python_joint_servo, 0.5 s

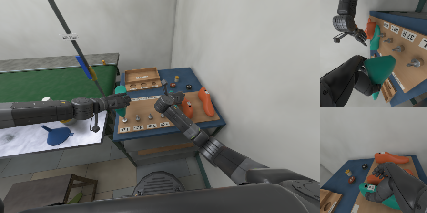R joints 32 7 -42 91 -35 -94 137, 586 -141 961, 82 6 -58, 7 -100 0, 58, tips 16 11 124, 21 84 125, 4 84 125, -12 84 122, -27 86 109. L joints 102 57 -128 116 5 -17 21, 509 182 993, 79 6 -61, -5 100 3, 44, tips 15 -16 124, 21 -75 125, 4 -76 126, -13 -72 122, -27 -72 109. Torso joints 364. Base. Head -5 50. Camera 71 -4 1452, 64 -6 -77, -8 -100 0
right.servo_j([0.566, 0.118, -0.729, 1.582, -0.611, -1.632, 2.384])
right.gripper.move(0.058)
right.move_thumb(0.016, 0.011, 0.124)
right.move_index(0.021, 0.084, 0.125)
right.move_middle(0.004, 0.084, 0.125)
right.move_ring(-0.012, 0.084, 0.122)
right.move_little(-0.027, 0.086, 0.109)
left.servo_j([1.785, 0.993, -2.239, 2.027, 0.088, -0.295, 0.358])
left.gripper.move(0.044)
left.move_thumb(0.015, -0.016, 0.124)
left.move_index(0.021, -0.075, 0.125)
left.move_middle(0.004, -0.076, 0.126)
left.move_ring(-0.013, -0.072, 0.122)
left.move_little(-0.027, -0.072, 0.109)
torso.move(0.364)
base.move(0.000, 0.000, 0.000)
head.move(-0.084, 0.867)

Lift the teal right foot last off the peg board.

right.servo_j([0.557, 0.125, -0.739, 1.561, -0.609, -1.611, 2.414])
right.move_thumb(0.015, 0.010, 0.124)
left.servo_j([1.667, 0.995, -2.197, 1.976, 0.036, -0.288, 0.319])
left.gripper.move(0.030)
left.move_thumb(0.013, -0.048, 0.115)
left.move_index(0.020, -0.057, 0.121)
left.move_middle(0.004, -0.065, 0.123)
left.move_ring(-0.012, -0.068, 0.121)
torso.move(0.369)
